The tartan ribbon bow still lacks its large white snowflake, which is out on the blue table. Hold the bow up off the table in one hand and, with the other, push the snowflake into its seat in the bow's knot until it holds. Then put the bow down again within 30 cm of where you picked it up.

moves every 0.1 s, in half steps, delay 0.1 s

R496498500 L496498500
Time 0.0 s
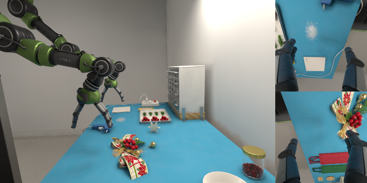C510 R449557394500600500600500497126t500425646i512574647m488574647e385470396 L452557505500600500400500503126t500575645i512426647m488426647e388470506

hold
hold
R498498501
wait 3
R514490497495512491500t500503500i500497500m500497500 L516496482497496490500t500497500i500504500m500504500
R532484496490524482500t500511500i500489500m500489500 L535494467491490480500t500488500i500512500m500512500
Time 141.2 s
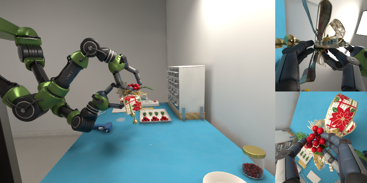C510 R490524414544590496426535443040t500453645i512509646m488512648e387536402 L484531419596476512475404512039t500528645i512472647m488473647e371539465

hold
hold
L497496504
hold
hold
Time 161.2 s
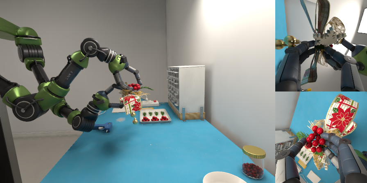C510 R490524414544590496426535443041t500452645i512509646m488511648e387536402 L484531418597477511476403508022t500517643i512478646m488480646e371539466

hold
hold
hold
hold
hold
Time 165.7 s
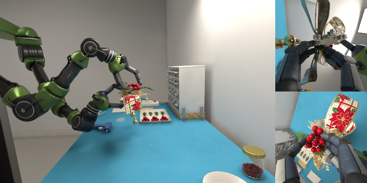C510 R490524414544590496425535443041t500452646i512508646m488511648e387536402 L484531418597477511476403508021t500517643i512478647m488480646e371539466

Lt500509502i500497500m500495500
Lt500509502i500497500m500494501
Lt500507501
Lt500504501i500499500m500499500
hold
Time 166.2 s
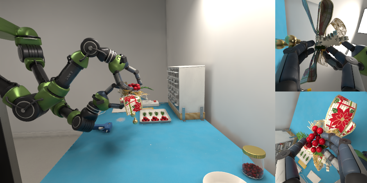C510 R490524414544590496425535443041t500452646i512509646m488511648e387536402 L484532418597477511476403508034t500526645i512475647m488474647e370539466

hold
Lt500502500
hold
hold
Lt500501500
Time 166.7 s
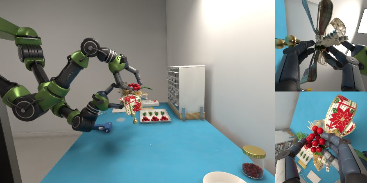C510 R490524414544590496425534443041t500452646i512509646m488511647e387536402 L484531418597477511476403508036t500528646i512474647m488475646e370539466

Lt500503500i500498500m500498500
L496498502
L495498498m500498500
L492498498t500501500
L491498496t500499500
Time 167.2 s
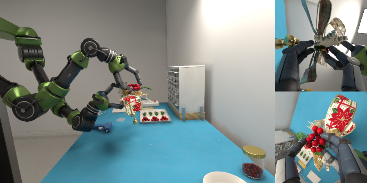C510 R490524414544590496425534443041t500452646i512509646m488511648e387536402 L484531418597477511476403508040t500530645i512473647m488473646e370539466

hold
hold
Lt500499500
hold
hold
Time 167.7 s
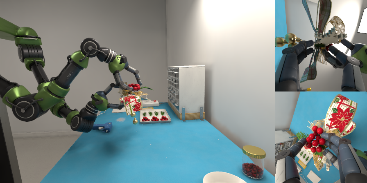C510 R490524414544590496425534443041t500452646i512509646m488511648e387536402 L483531417597477511476403508040t500530645i512473647m488472647e370539465

hold
L492498507
L487500509
L483500511
L482498512
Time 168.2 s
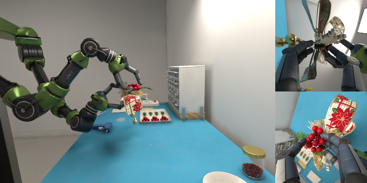C510 R490524414544590496425534443041t500452646i512509646m488511648e387536402 L482532418597477511476403508040t500529645i512473647m488472647e369540466

L485496510
L490494507
L496492505
L497492504
hold
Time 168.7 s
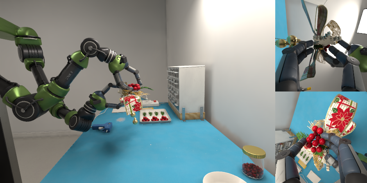C510 R490524414544590496425534443041t500452646i512509646m488511648e387536402 L480531419597477511476403508040t500529645i512473647m488472647e367543468

hold
L496496502
hold
hold
hold
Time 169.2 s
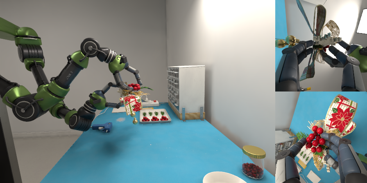C510 R490524414544590496425534443041t500452646i512509646m488511648e387536402 L480531419597477511476403508040t500529645i512472647m488472647e367543468

hold
hold
hold
hold
hold
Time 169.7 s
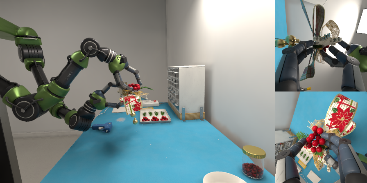C510 R490524414544590496425534443041t500452645i512509646m488511648e387536402 L480530419597477511476403508040t500529645i512472647m488472647e367543468

hold
hold
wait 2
L499500503
L499504503
L499506503
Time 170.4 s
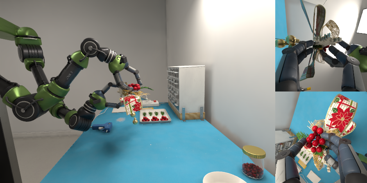C510 R490524414544590496425534443041t500452645i512509646m488511648e387536402 L480531419597477511476403508040t500529645i512472647m488472647e367543468

L498506501
L498504501
hold
hold
hold
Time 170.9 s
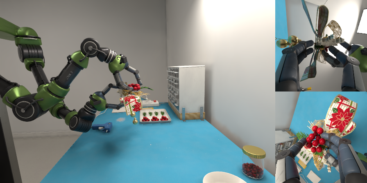C510 R490524414544590496425534443041t500452645i512509646m488511648e387536402 L481532419597477511476403508040t500529645i512472647m488472647e367543468

hold
hold
L504496500491500500500t500499500i500501500
L512496498486502499500t500494499i500504499m500504499
L515494499486502499500t500499500i500501500m500501500
L514496501491502500500t500493498i500506499m500506499
